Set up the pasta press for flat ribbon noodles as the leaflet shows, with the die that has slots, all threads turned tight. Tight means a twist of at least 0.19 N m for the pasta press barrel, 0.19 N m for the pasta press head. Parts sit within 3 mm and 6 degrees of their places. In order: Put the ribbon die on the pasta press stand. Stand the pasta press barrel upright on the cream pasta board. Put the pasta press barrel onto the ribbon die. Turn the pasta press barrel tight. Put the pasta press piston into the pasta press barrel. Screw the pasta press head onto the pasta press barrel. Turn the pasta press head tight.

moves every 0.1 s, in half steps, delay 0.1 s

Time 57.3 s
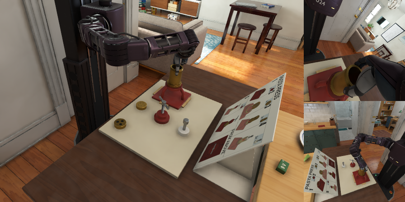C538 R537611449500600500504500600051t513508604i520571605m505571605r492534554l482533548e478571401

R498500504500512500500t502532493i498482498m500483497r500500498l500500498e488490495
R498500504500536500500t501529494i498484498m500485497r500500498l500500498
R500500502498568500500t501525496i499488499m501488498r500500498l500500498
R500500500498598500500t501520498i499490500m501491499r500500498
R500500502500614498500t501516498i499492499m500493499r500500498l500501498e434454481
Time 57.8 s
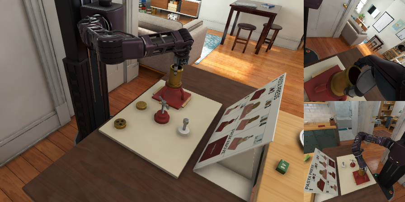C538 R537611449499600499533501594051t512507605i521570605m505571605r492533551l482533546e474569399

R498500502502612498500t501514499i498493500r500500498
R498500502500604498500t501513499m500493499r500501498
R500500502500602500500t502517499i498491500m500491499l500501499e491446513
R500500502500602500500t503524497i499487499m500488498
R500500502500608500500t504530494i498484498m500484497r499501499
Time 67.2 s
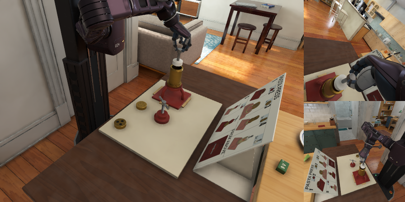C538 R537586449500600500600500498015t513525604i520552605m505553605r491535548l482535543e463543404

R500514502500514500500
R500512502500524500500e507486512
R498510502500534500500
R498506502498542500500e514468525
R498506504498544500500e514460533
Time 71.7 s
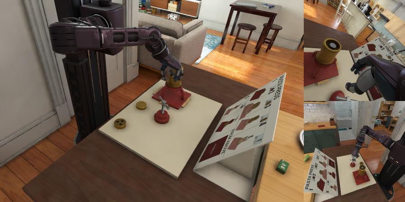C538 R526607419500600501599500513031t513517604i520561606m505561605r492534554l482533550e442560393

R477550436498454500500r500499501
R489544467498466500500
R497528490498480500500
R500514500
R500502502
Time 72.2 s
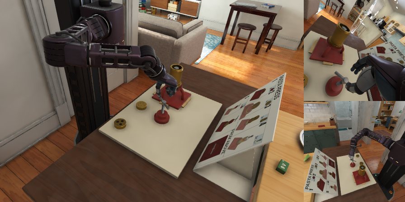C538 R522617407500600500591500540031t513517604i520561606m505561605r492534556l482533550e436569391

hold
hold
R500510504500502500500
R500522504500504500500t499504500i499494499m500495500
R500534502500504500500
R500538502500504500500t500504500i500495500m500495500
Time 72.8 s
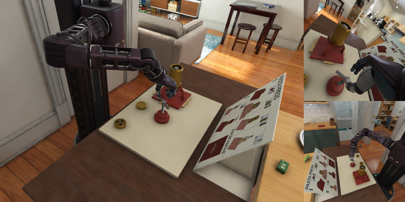C538 R522620407500600500592500539027t513519604i520558605m505559605r492534556l482533550e436570391

R500536502t500503500i500496500m500495500
R500528502t500503500m500495500
Rt500503500i500495500m500495500
Rt500503500m500495500
Rt500503500i500496500m500495500
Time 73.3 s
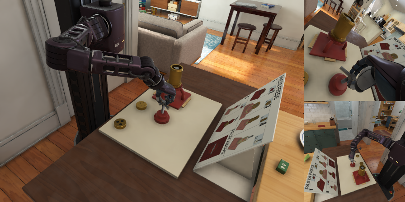C538 R523627407500600500593500538015t513524604i520552605m505552605r492534556l482533550e437572390

R498500502t500504500i499500500m500500499
Rt500503499i499498499m500498498
Rt501509497i499495498m499494497r500500498l500500499
Rt502514495i499491497m499490496l501500498
R500496504t501513496m499491497r500500497
R500490504t501509497i499494498m500494497l501500498
R500474502498502498500t501510497m500494498r500500498l500500498
R500450502498506498500t501511497i499494498r500500498l500500498
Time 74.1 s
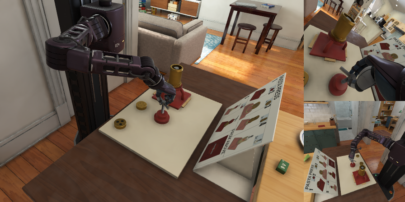C538 R522626407499600500593500538011t513526604i520550605m505549605r492534553l483533548e437572390

R500426504500510500500t501513496i499493498m500493497r500500498l500500498
R501402508500512500500t501515495m500492496r500500498
R503386516500514500500t501516495i498492497r500500498l500501498
R508380525500516500500t501517494i498491497m499491496r500500498e507456508
R513382539500518500500r500501498e519444511
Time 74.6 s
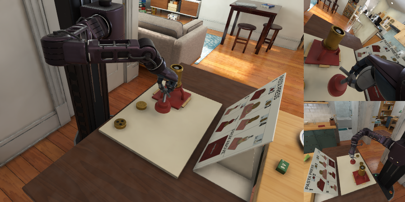C538 R523609408500600500595500530011t513526604i520550605m505549605r492533550l482533545e435568391

R518390555500520500500e527438514
R524400574500520500500e538434519
R529414588500520500500e548432525
R534428600500520500500e557428532
R536440608500518500500e561424540
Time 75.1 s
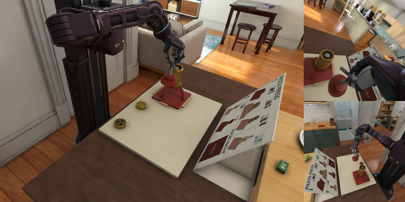C538 R527584422500600500599500515010t513527604i520549605m504549605r492534548l482534544e443553395

R536456604500516500500e560428546
R531470596500516500500
R526490576500514500500
R518508555500512500500
R511520533500508498500
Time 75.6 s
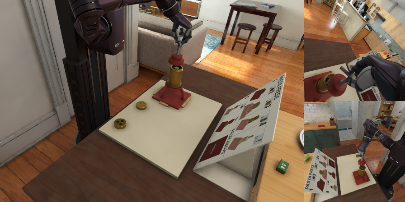C538 R535575445500600500600500500010t513527604i520549605m504549605r492534548l482534544e457537406

R503524518
R501520510502502500500
R498512504500502500500
R498504504
hold
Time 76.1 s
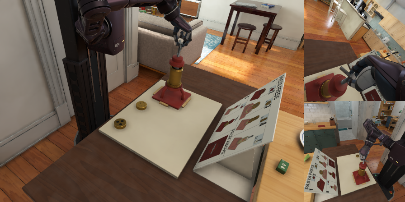C538 R537580449500600500600500496010t513527604i520549605m504549605r492534548l482534544e461536407

Rt500516494r500501499l500501499
hold
hold
R500500502
R502504504
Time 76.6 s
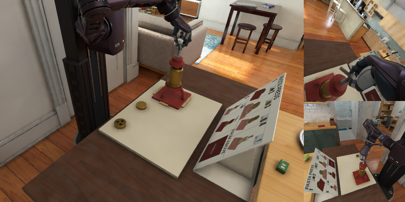C538 R537581449500600500600500496010t512527604i520549605m504549605r492535547l482535543e461536407

R504510504500506500500t501516495i499490496r499501499
R504512504500514500500
R502510504500526500500e507482518
R500506504500538500500
R498502502500550500500i497493497
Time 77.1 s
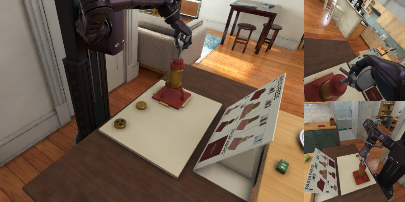C538 R538583449500600500599500487010t511526604i521548605m504549605r491536547l482535543e462535408

R498500502500554500500
R500500500498548500500
R500500502498540500500
R500502502500524500500
R498504502500510500500
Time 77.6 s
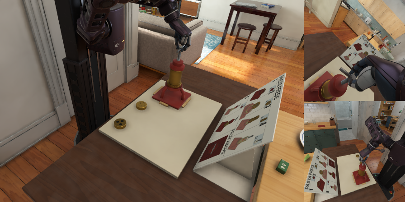C538 R538585449500600500587500450010t511526604i519549605m504549605r491536547l482535543e467529416

hold
hold
Rt503519494i499493498m501493497
hold
hold
R502502502500508500500t501510497i499497498m500496498e501490512
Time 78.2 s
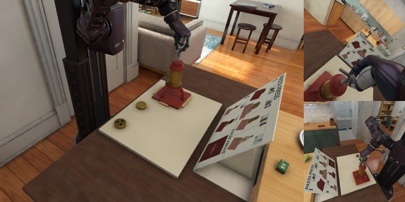C538 R537585449500600500584500446011t512525604i519548605m505548605r491536547l482535543e467529417

R500502504500516500500t499500500i500499500m499499500e504478524
R498500504500522500500t500498500i500502500m499502500
R498500504500524500500t500499500i500501500m499501500e504476530
R496502502500522500500t500498500i500503500m500502500
R496500504498516500500t500500499i500501500m500500499
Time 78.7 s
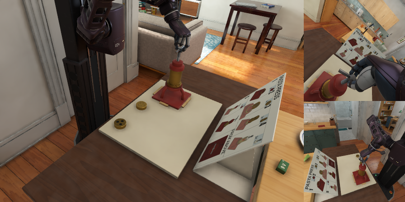C538 R537585449500600500577500436014t511523605i519549605m504550606r491536547l482535543e468525421

R503500512500510500500t501493500i500511500m500512499r500500501l500500501
R515500517500504500500t501497500i500509500m500510499r501497503l501498502
R537500515t501493500i500512500m501513499r500498505l501498504
R556500502t501496500i500506500m501505500r500499503l500499503
R560500475t501494500i500506500m501504500r500501504l500500502
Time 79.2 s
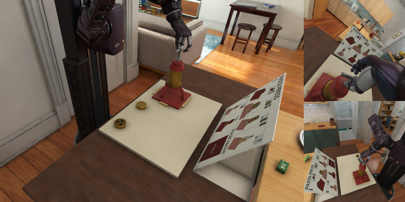C538 R540585451500600500571500430031t512518604i520560605m505562605r492533550l482533545e472524426

R550500450t502496500i500505500m500503501r500501503l500500503e515518489
R521500430t502497500m500504501l500500502e488516471
R487500427t501497500i500505500m500505500r500500502e465512458
R452498443m500504500l500500501
R432498473t498497500i500505500m500505500
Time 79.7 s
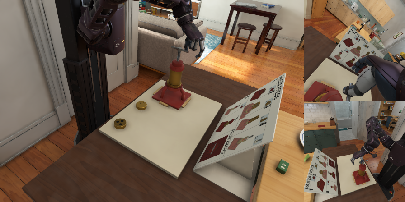C538 R548586440500600500571500430050t515507605i520568605m505569605r492534554l482533549e473528422

R429498511t496497499
R439500545t496493499i500505500m500505500r500500501l501500501
R471500568t496493499
R506500578t498490500i500504500m500504500e531476546
R543500565t499491500i500503500m500503500e554484554
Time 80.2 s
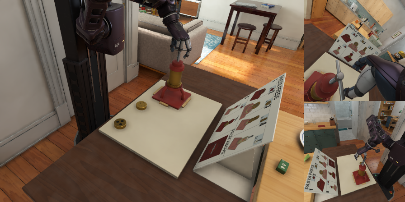C538 R535586442501600500572499430059t511504604i520575605m505576605r492534555l482533550e465526419

R567500543t501490499i500505500m500505500
R583500512t509491500i502504500
R581500480t508491499i501505500m500505500
R556500440t507495500i501503500m500503500
R524500420t506499500
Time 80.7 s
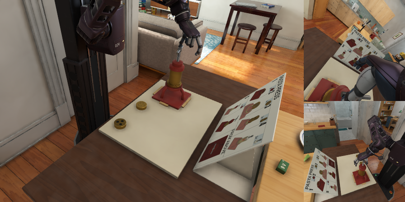C538 R549586449499600500572500430080t510490603i519582605m505582605r492534556l482533550e477526427

R484500421t503504501e465512457
R453500437t498507502e445502456
R430500473t496507502e435494465
R420500506t494506502e442490476
R433500543t495503500e464482499
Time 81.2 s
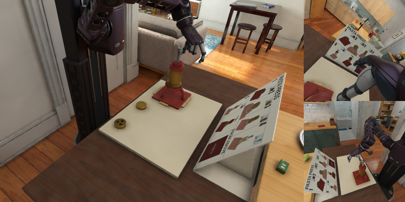C538 R546586433500600500571500430078t519493604i520584605m505583605r492534556l482533550e469529418

R457498569t496500500
R494500583t496498499
R528498578t498496499
R560500552t499496499
R576500520t502496499
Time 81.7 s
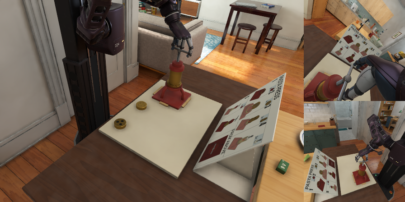C538 R538586447500600500572499430074t510498605i520584605m505583605r492534556l482533550e469524423

R573500481t503497500e543518513
R559500452t504499500e522520494
R527500430e494518472
R492500424t503504501
R457500439t501506502
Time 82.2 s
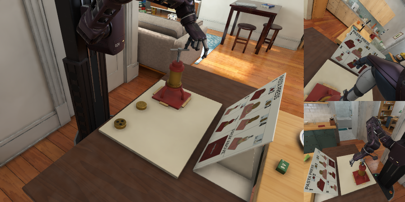C538 R553586442500600500572500430081t513490603i520584605m505583605r492534556l482533550e478528425

R433500463t499506502
R422500500t497505501
R426500534t495502500
R453498566e488474521
R482498580t497501499i500494500m500495500
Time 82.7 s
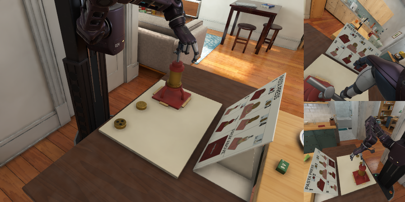C538 R539586435501600500571500430071t515500606i520584605m505583605r492534556l482533550e465528416

R509498570t500501499
R522500549i500495500m500495500
R520500523t502502500i500496500m500495500
Rt502503500m500498500
Rt502515500i499492500m500493499r500500498l500500498
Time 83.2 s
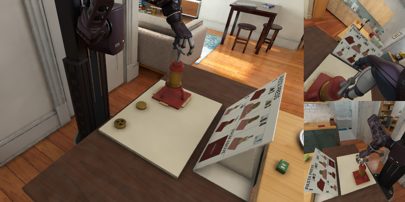C538 R540586448500600500572500430062t511502605i520577605m505577605r492534556l482533550e471524424

Rt503526497i499487500m500488498
Rt502499500i500501500m500499500r500499500l500500501
Rt503492500m500504501r500500501l500500501
Rt502487500r500500501l500500501
Rt501494500
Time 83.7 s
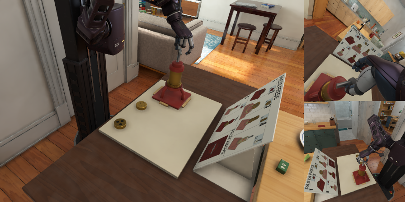C538 R540586448500600500572500430051t512509605i520572605m505572605r492534555l482533550e471524424

R496500502502512498500t500499500
R492500505507532491500e499486518
R490500507511554485500e497468544
R488498507512572477500e500464556
R488498507510580473500e508470556
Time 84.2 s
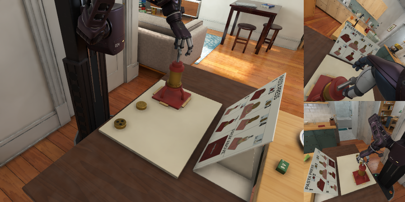C538 R539587449506600504557500418059t513503605i520575605m505574605r492534555l482533550e471522428

R490500505508582471500e511468569
R494500504504576474500e514470575
R496500504500566478500
R496500504499556482500
R498500502499548488500t505500500
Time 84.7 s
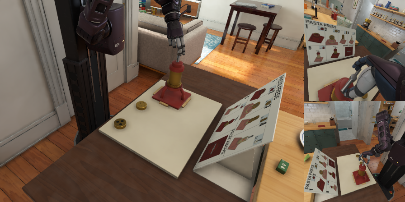C538 R538586449529596499498500400059t509504604i520575605m507576606r492534555l482533550e473515443

R498500504500544494500t507500500m498499499
R500500504500540498500e525504534
R500500504500530500500t509501500m497498499
R498500504500518500500t511501501m496497500
Rt515501501m494497500
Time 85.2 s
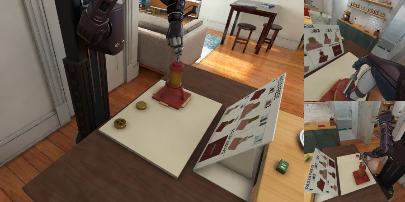C538 R538586449532594488465500406059t505504603i520575605m509577605r492534555l482533550e478515451

Rt517501501m493496500
Rt518501501
R498498502500502500500t520498501i500503500m492498500
R496496502500488500500t522498501
R496488502502470502500t523495501i500505500m491501500
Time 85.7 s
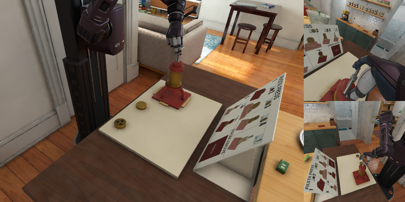C538 R538586449532594488466499406061t505503604i520576605m509577605r492534555l482533550e478515451

R496458502503454508500t524488499i500509500m491510500e453486465
R490426503503444514500t522491499i500505500m492506500e437482457
R468414506500432522500t506490497i500506499m497511499e418484446
R447424512498424526500t489495500i500505499m504506500
R447448512496436522500t484498500
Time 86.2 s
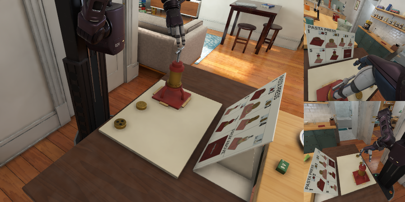C538 R534573450523597503512500401081t528490603i520586605m499587605r492534555l482533550e466512442

R463468511495456516500m505501500
R482486507497478508500t494501500
hold
hold
hold
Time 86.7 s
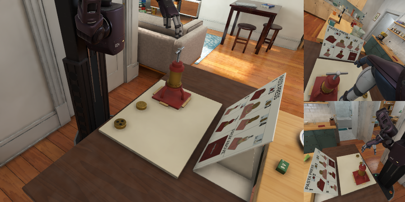C538 R527568451513599505539500408081t513490603i520589604m505590605r492534555l482533550e456512434

hold
hold
hold
hold
hold
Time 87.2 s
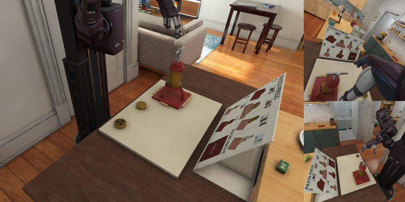C538 R527568451513599505538500408081t513490603i520589604m505590605r492534555l482533550e456512434

hold
hold
hold
hold
hold
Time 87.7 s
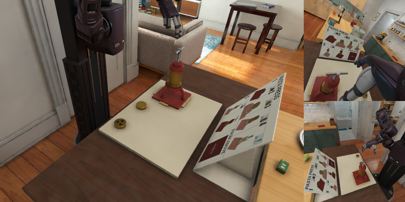C538 R527568451513599505538500408081t513490603i520589604m505590605r492534555l482533550e456512434

done
